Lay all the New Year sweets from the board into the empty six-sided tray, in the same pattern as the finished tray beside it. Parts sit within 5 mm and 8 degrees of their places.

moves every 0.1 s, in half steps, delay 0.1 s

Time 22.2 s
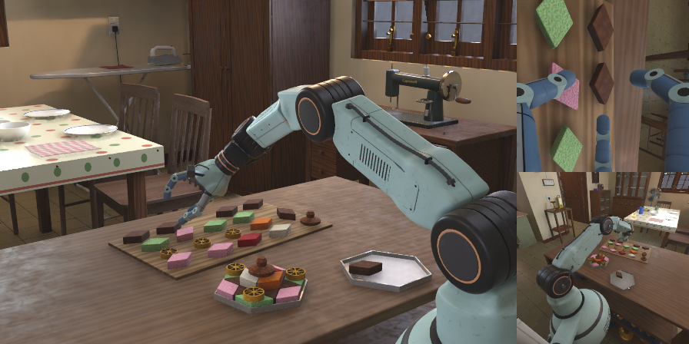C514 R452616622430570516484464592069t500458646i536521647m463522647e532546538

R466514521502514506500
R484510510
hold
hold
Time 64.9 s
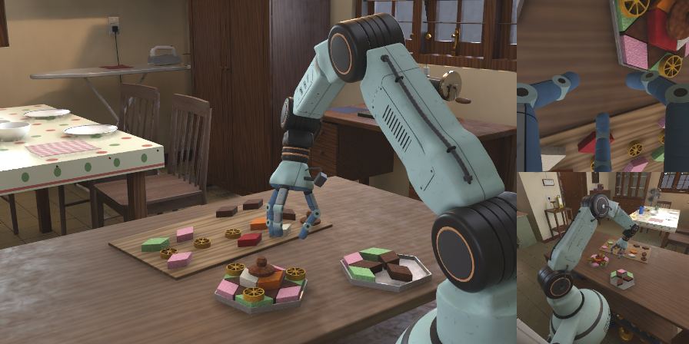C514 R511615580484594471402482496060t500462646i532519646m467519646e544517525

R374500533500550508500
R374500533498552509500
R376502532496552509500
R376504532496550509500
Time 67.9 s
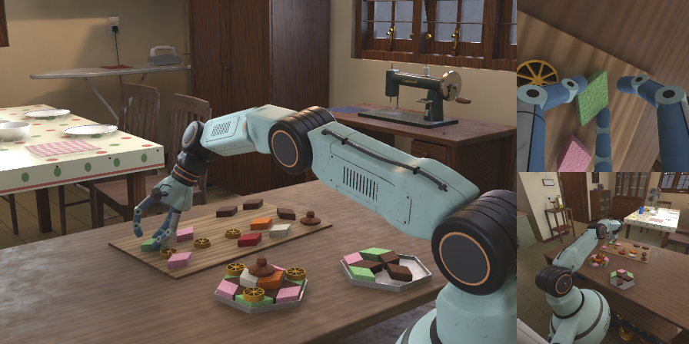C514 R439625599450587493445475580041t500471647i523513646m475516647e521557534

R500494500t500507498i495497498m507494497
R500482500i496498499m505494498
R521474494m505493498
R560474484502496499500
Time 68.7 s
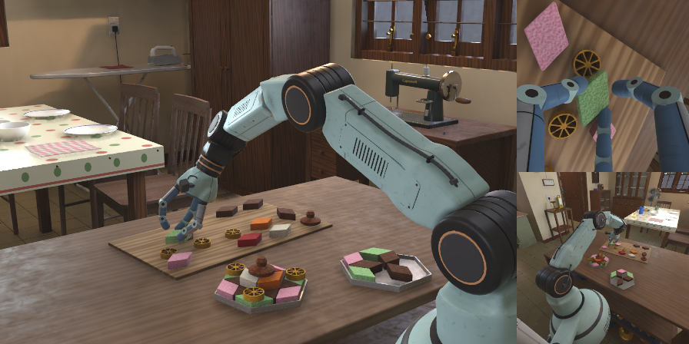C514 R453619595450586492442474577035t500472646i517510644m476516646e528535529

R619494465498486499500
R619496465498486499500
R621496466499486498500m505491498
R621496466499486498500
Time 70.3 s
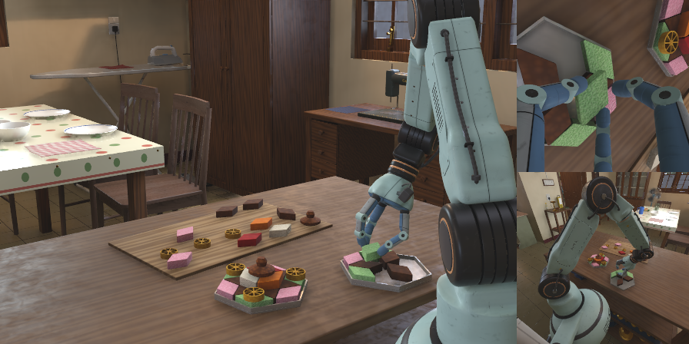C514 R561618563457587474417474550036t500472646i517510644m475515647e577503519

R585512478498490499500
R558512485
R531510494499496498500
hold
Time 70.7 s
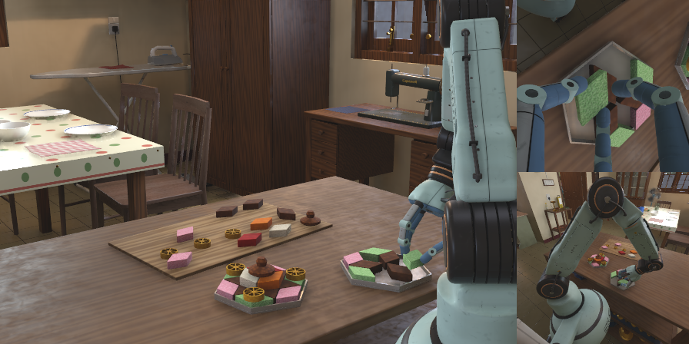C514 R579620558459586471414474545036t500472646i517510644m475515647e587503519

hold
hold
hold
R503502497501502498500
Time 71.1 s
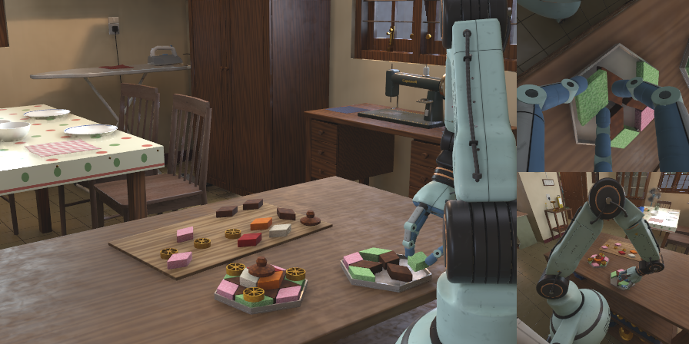C514 R580621557459586470414475544036t500472646i517510644m475515647e587504520

R505504497
R503508497
R500514500
R497514503500502500500
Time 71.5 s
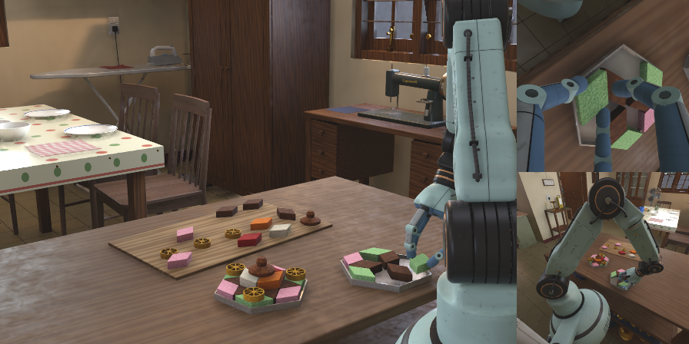C514 R581622557460587471414475544036t500472646i517510644m475515647e588503519

R493512506
R495512503
R498512501
R501510498
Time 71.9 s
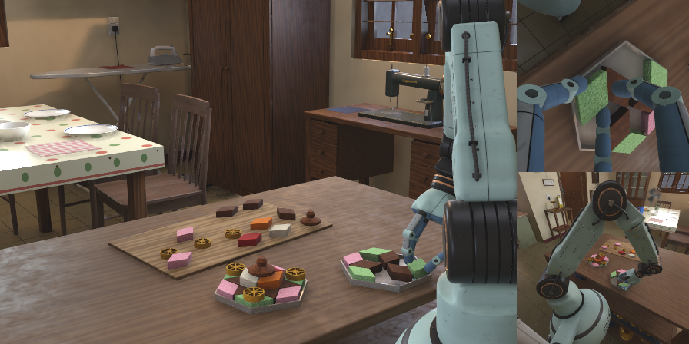C514 R580625558460587471414475545036t500472646i517510644m475515647e587505522

R503506495
hold
R501502498
hold
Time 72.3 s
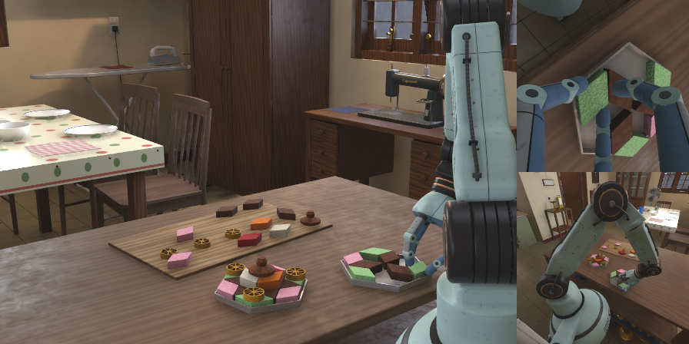C514 R580626557460587472414475545036t500472646i517510644m475515647e588505522

hold
R500500500t500503499m505494497
R500498500t500501500m502498499
Rt500499500i501501500m499501500
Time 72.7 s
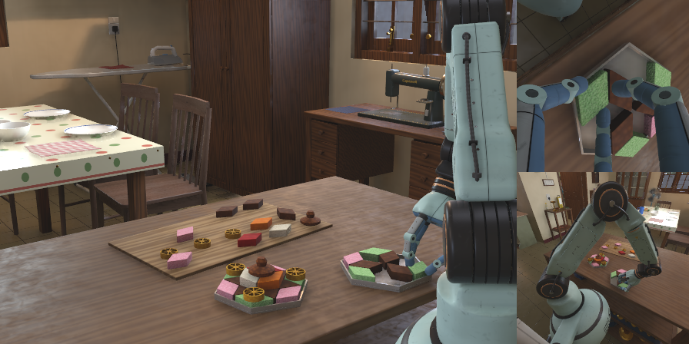C514 R581626557460587472414475545036t500472646i517510644m475515647e588505522

R500496500t500497500i503502500m497502500
R498494499t500495499i505503500m495502500
R498488499t500490500i512506502m492504500
R494476502t500493500i512506502m494503499
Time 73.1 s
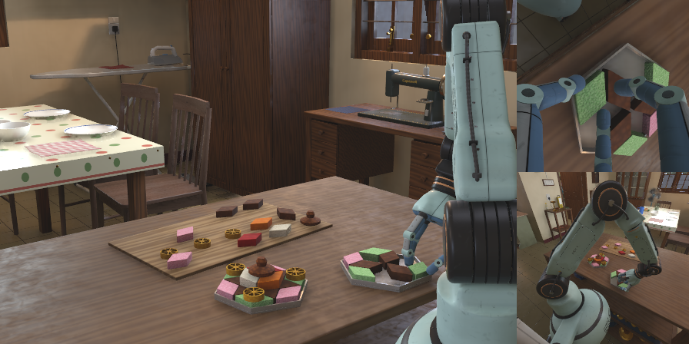C514 R580625557460587472414475545044t500468646i520512644m471517647e588505521

R484468508501498496500t500496501i510505502m497501500
R445468527503496487500
R406474545505496478500i503502501
R385480552506496476500
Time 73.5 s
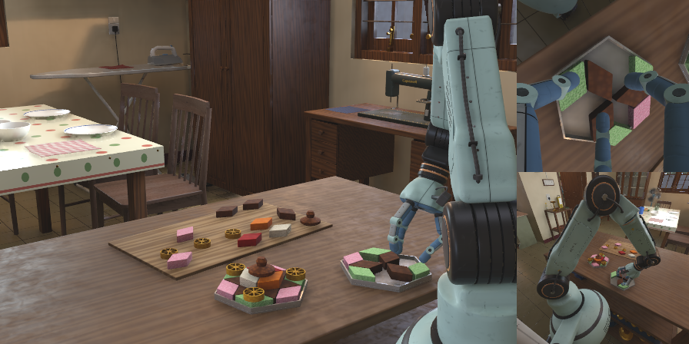C514 R572619561466590472412480543059t500462647i531518646m467519647e582502518

R385488552510496477500
R388492554513496478500
R388492554513498480500
R384496555516498481500
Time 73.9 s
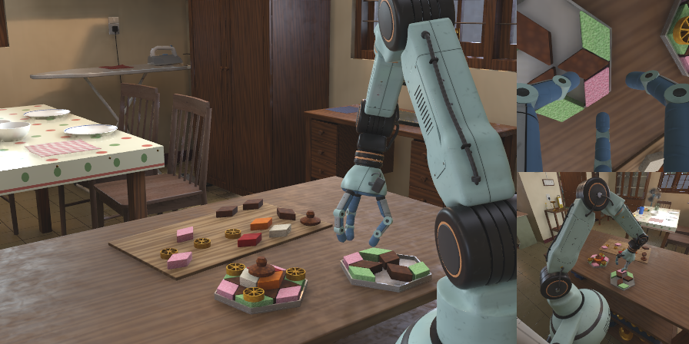C514 R551616571482596477409493540059t500462647i532518647m467519647e563503517

R386498554518498483500
R385498552521498484500
R385498552521500486500
R386500554522500490500
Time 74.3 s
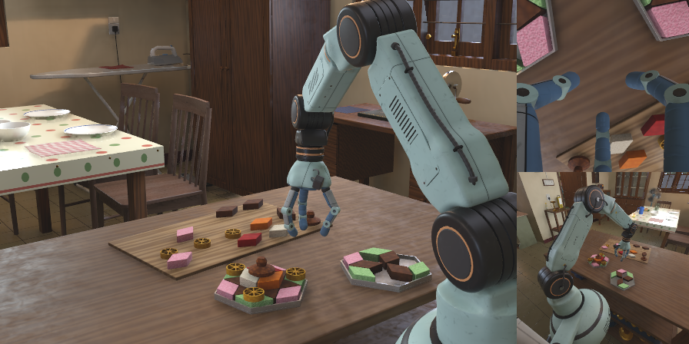C514 R523615585498600492407501538059t500462647i532518647m467519647e548509518

R386502554525500492500
R388502554526500495500
R388502554526500497500
R390504555527502499500
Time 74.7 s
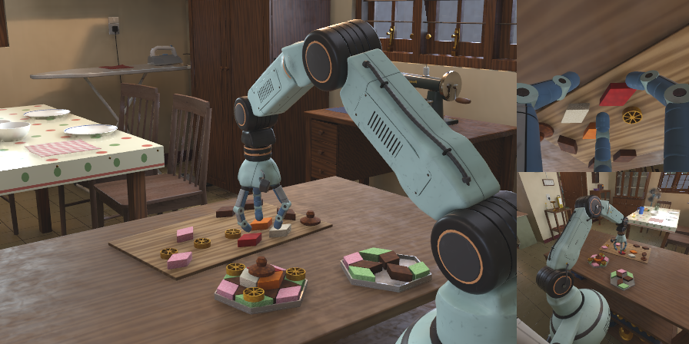C514 R499615597504600509408500538059t500462647i532518647m467519647e535519520

R390506555525502502500
R388506556526500506500
R390508555527500508500
R400512551525500510500
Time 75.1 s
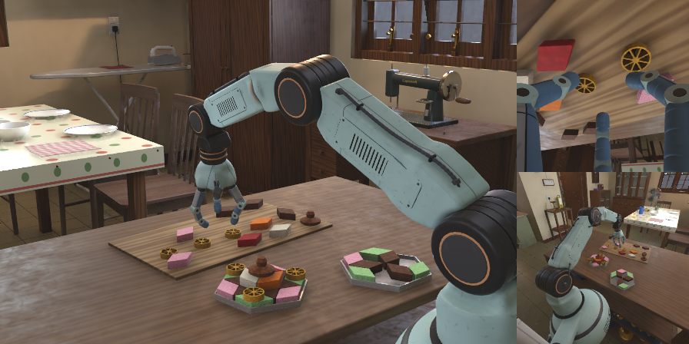C514 R477616608504597525408493539059t500462647i532518647m467519647e523533523

R411514546521500511500
R437514535515500511500
R467512523
R487508512505500503500
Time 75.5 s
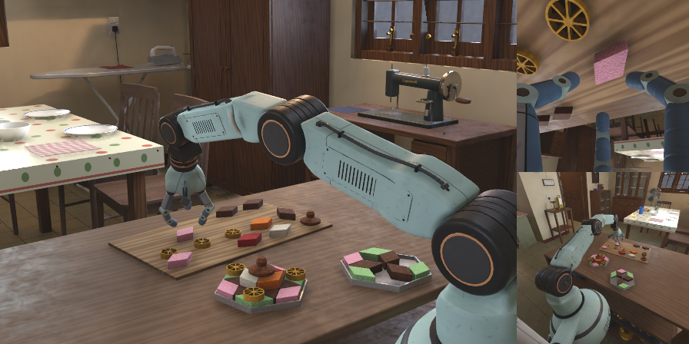C514 R458618617498592539409482537059t500462647i532519647m467519647e516551527

hold
hold
hold
hold
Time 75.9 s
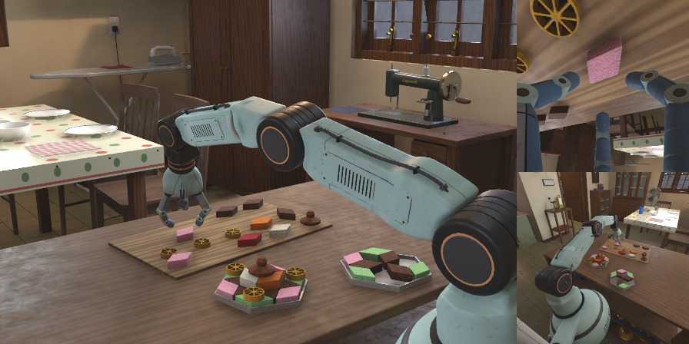C514 R456619618497591541409480537059t500462647i532519647m467519647e516554528

hold
R499508498501498502500
R499516498
R499520498
R500522500
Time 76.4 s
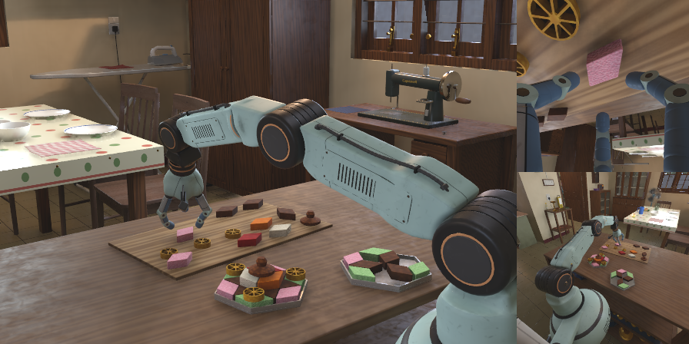C514 R456621618495591541409479536059t500462647i532519647m467519647e516553528

R500520500
R500516500
R500508500
hold
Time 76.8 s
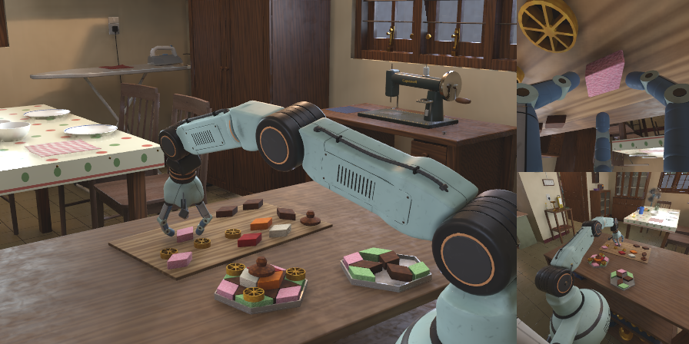C514 R456625618495591541409479536059t500462647i532519647m467519647e515554528

R500500500
hold
Rt500506500i495497500m506497500
Rt500512500i490494500m511494500
Rt500509500i492496500m508496500
Rt500504499i495497499m506497498
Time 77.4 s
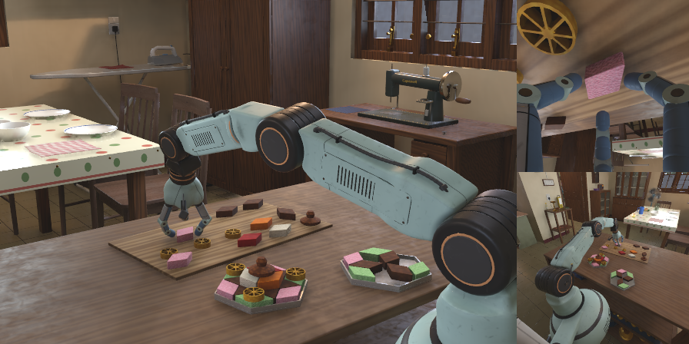C514 R456625618495591541409479536050t500468647i529516647m471517647e515554528

Rt500505498i493496497m506496497
Ri494495497
R500498500t500507498i493494497m506497498
R500488500i494494498
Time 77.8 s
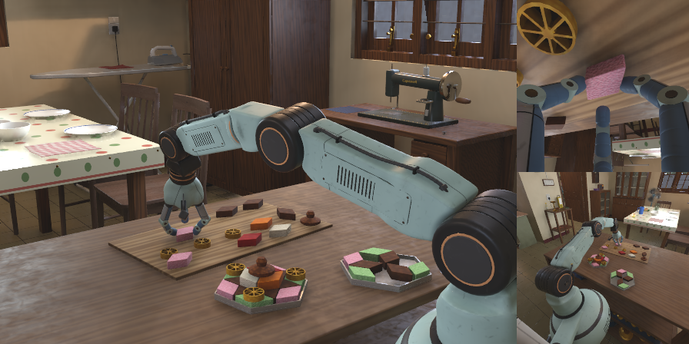C514 R456625618495591541409479536038t500471646i524516646m479512645e515555528

R505476497500502500500
R532472481500508500500i495493498m501499500
R563476463500516500500
R586480449499522498500
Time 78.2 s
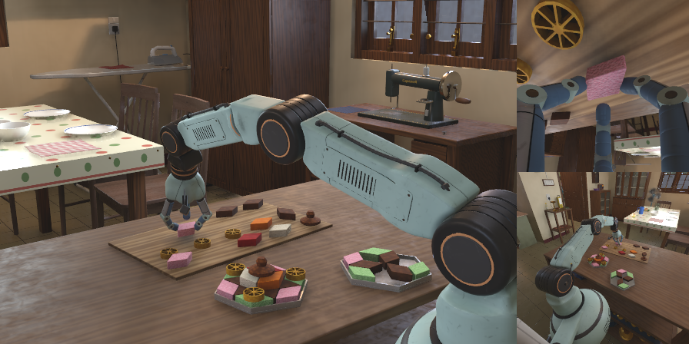C514 R459622617496591541410479539035t500472646i523516646m483510644e516548526

R598486439499526498500
R605492436499528498500
R609494435498530499500i496492498
R610494436498530499500
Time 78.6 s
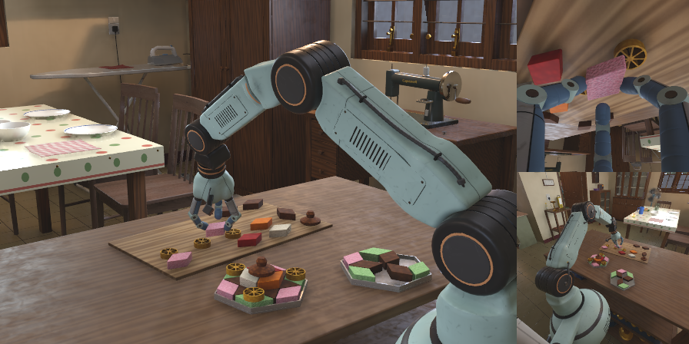C514 R476618606502591542417478551035t500472646i524516646m483510644e523525515

R610496436498530499500
R607498435499530498500
R609498435499530498500
R609498435498528499500
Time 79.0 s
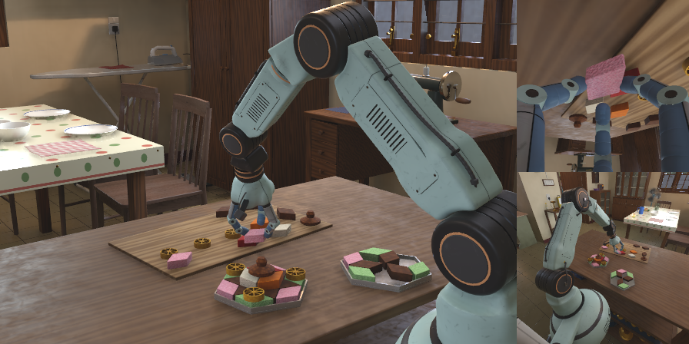C514 R500617592511591540430478568035t500472646i524515646m483510644e532510505

R608500437498528499500
R608502439498530499500
R608502437498530499500
R608502437499530496500
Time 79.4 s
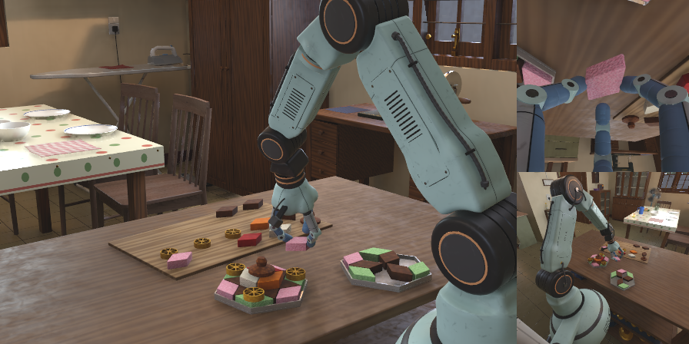C514 R526617576519591536448478583035t500472646i524515646m483510644e541501496

R606502437499530496500
R608504437499530498500
R606506439498528499500
R601508443498528499500
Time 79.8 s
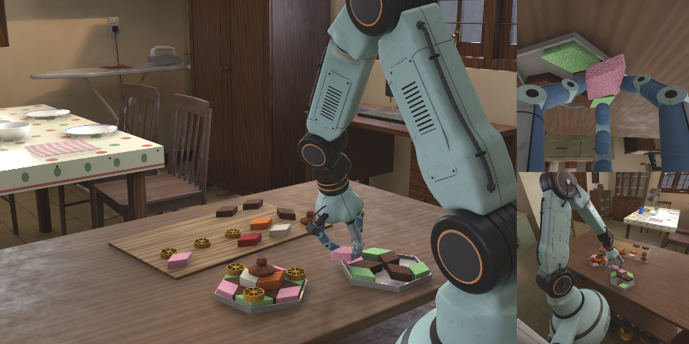C514 R550618562527591531467479592035t500472646i524515646m483510644e549495489

R588510448499524498500
R561510464499518498500
R536510478499510498500
R516508492499504498500
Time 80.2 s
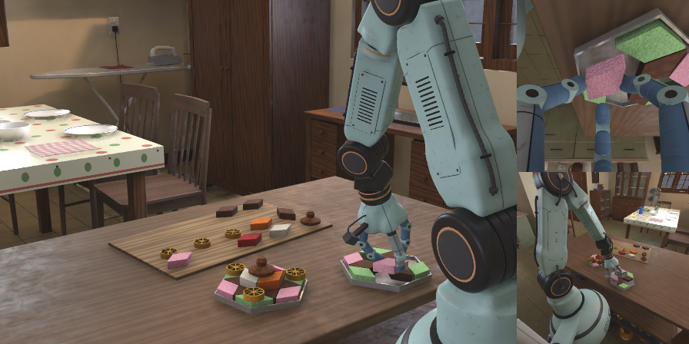C514 R568620551532591525483479596035t500472646i524515646m483510644e556492486

hold
hold
hold
R496500499
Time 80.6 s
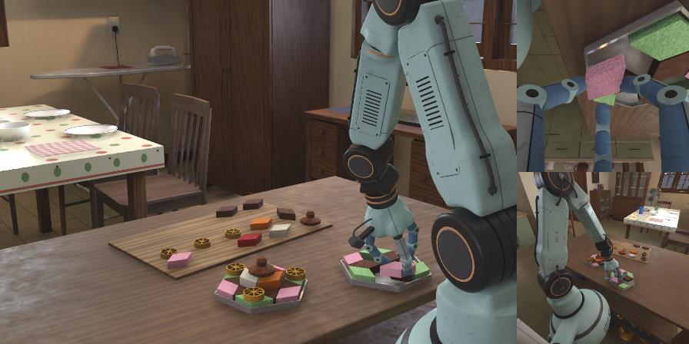C514 R570621550533591525484480597035t500472646i525515646m483510644e556492486

R493504496498500501500
R493508498
R498512499
R499514502
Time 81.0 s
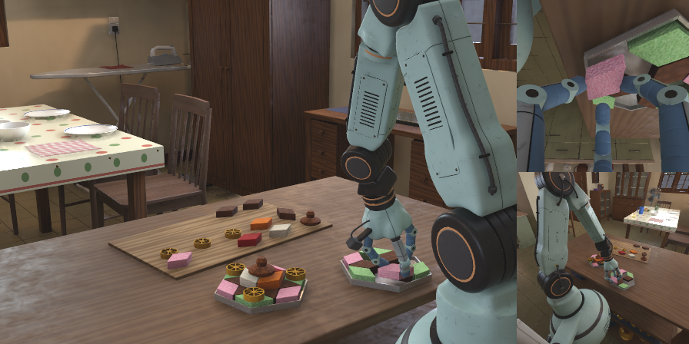C514 R569622549533591524484480597035t500472646i525515646m483510644e555492487

R499512504
R501512504
R502514499
hold
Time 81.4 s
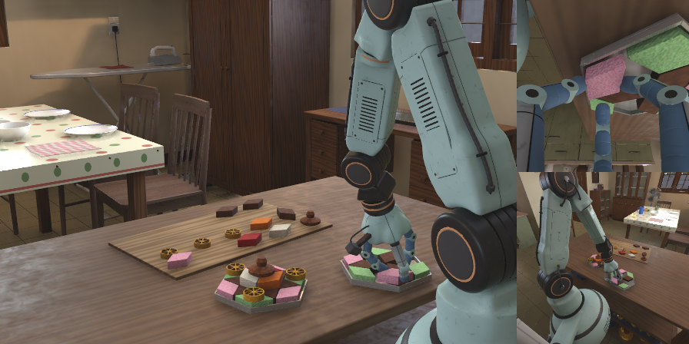C514 R569625550533591524485480597035t500472646i525515646m483510644e554494490

hold
hold
Rt500504499i496494498
R500498500t500501500i499498500
Rt500499500i501501500m499501500
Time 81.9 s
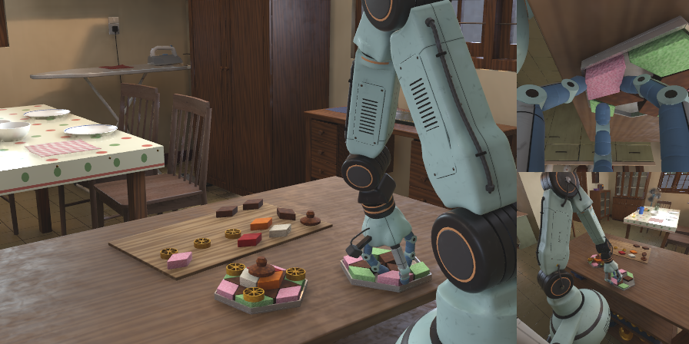C514 R569626550533591524484480597035t500472646i525515646m483510644e554494491

R501496502t500497500i503502500m497502500
R502494501t500495500i504502500m495503501
R502488501t500491500i508504500m488507502
R500480500t500493500i506502500m488507502
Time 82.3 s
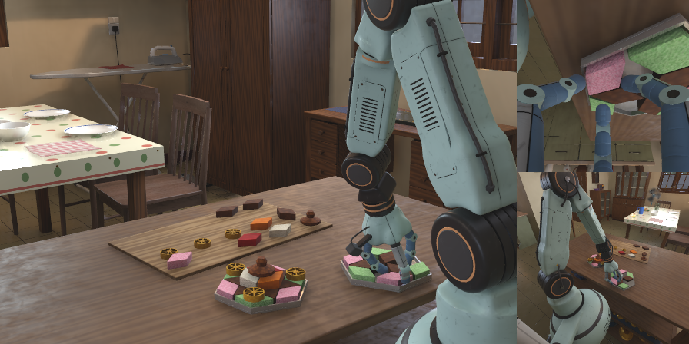C514 R569625550533592524484480597040t500470647i526517647m481511644e554494490

R498468501t500496500
R492452502i501500500m494503501
R481442505500496500500
R448444514499490502500
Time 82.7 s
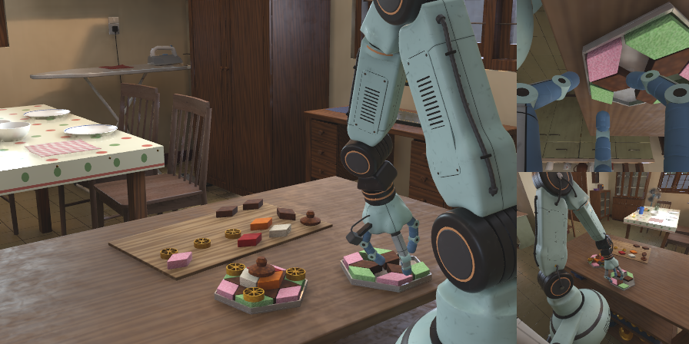C514 R569618550532591524484480597058t500462647i533519647m469518646e557491484

R413450523499482502500
R392464528498478501500
R386476530498478501500
R388484531499478502500
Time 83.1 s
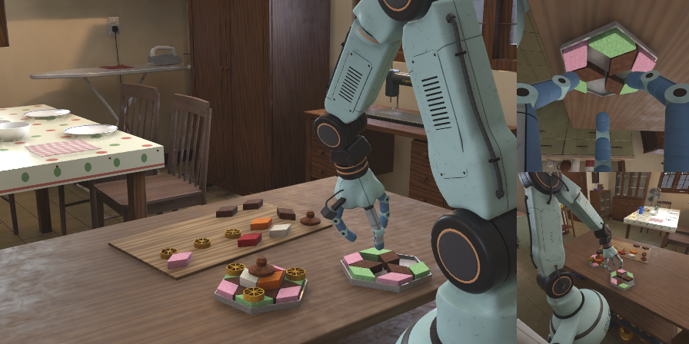C514 R552607554529592527473481594059t500462647i533519647m468518646e555491478

R386490532499476502500
R388494529499476502500
R386496530501476502500
R386500530501478502500
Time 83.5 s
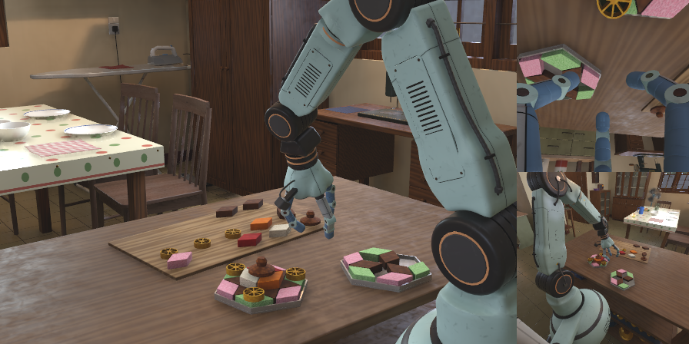C514 R527605561523592530458482589059t500462647i533519647m468518646e547494482

R386502532501478502500
R386506532501476502500
R384508530502476501500
R384512530502476501500
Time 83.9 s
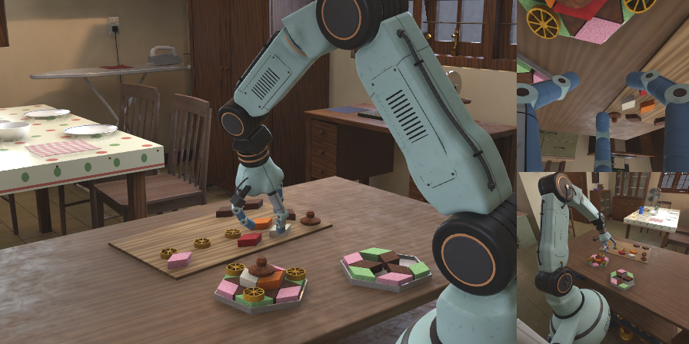C514 R502605568518592534443482580059t500462647i533519647m468518646e536501488

R386516532502476501500
R390522531502476501500
R392530530502478501500
R401540526502480501500
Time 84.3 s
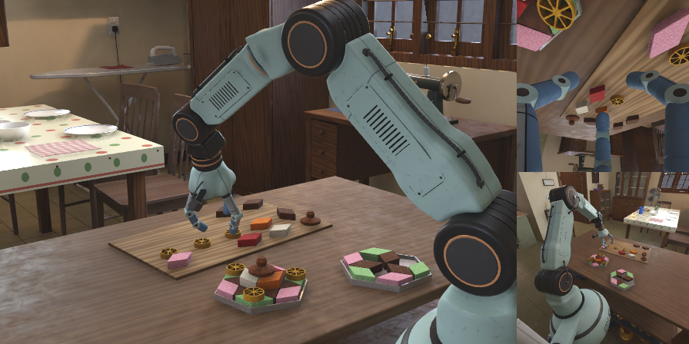C514 R477608574512592537430481569059t500462647i533519647m468518646e524512495

R417546524502482501500
R448542515502488501500
R477532508
R495518503
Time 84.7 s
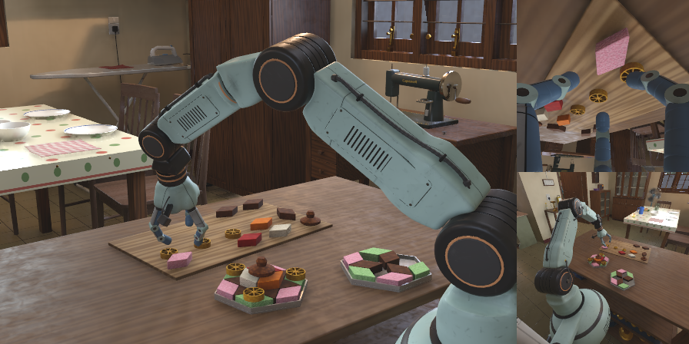C514 R459616579508592539422481560059t500462647i533519647m468518646e514524501

hold
hold
hold
R498508499502498499500
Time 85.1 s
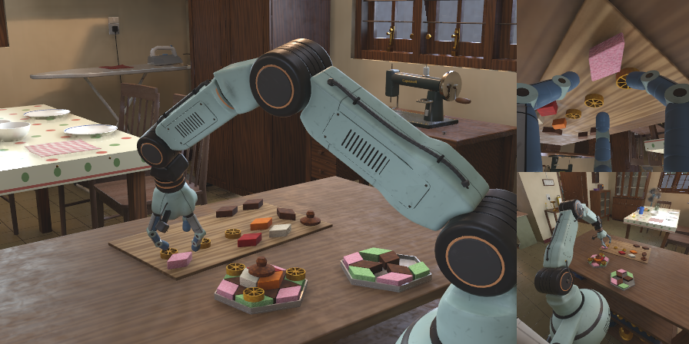C514 R459619579507591540422480559059t500462647i533519647m468518646e513526501

R495516495
R495522495
R498524499
R501522502
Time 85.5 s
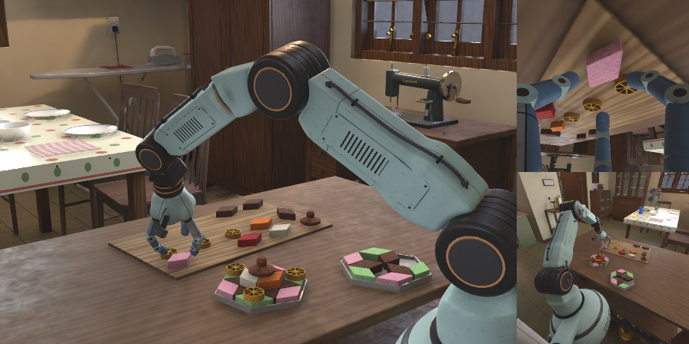C514 R458621578507591541422480559059t500462647i533519647m468518646e512527501

R501518502
R500510500
hold
hold
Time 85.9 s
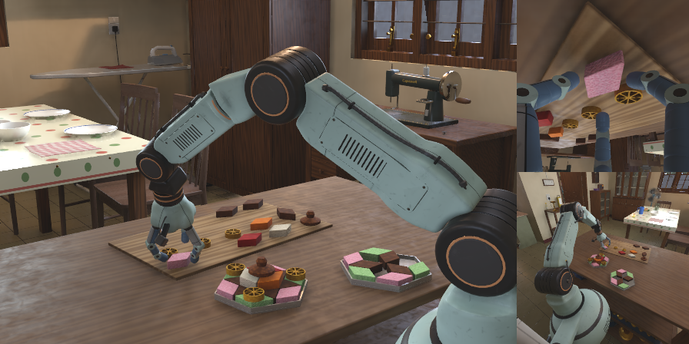C514 R458625579507591541422480559059t500462647i533519647m468518646e511529502

Rt500506500i495497500m505497500
Rt500512500i489494500m510494500
Rt500512500m510494500
Rt500504499i495497499m505498499
Rt500505498i493495497m506497498
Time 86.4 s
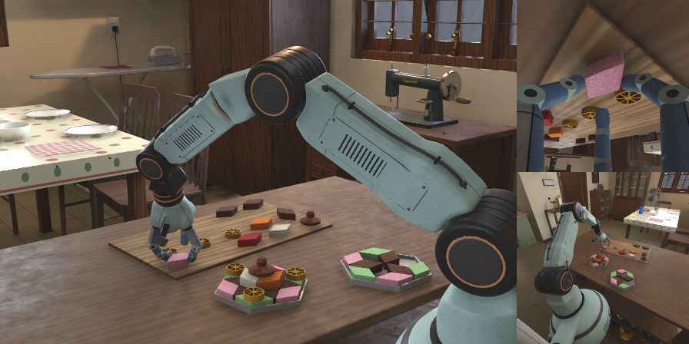C514 R458625579507591541422480559046t500470647i527516647m473515647e511529502

hold
Rt500508498i493494497m506496498
R500488500i494493498
R502474499
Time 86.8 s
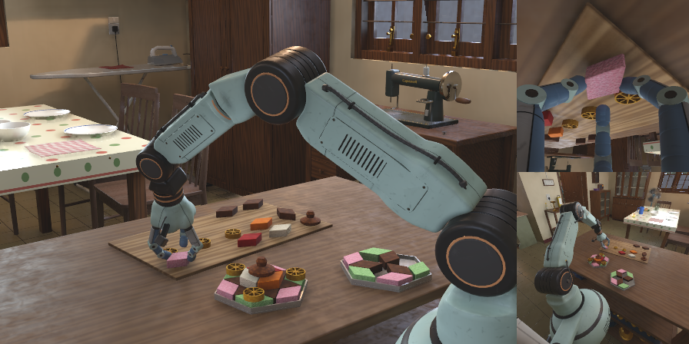C514 R458625579507591541422480559038t500471646i523516646m480512645e511529502

R508452500500502500500t500506498
R520438499500508500500
R558438499500524500500
R597448498500542500500
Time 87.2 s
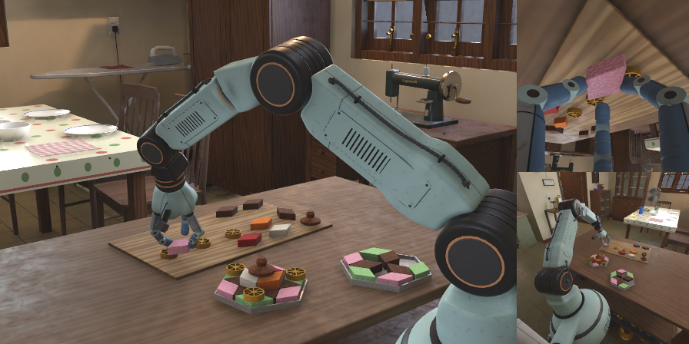C514 R460616578508591541423479561034t500473646i524516647m483509644e514524500

R617462498500552500500i494491497
R623474497500554500500
R626484498499554498500
R626488498499556498500
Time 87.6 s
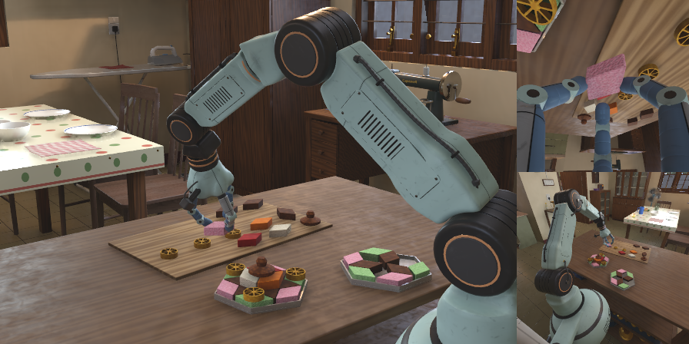C514 R484607578520591536449478583034t500472646i524516647m483509644e524513498

R628494498498556499500
R628496498498556499500
R628498498499556498500
R628502498499556498500
